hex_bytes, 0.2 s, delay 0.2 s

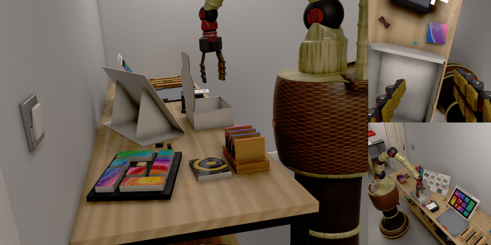R 107 294 1615, 1 100 -1, 92 -1 39, 74. Base. Camera 1307, -2 29 96, 100 8 0

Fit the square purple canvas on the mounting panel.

94184099C7EA8088B7700800800800
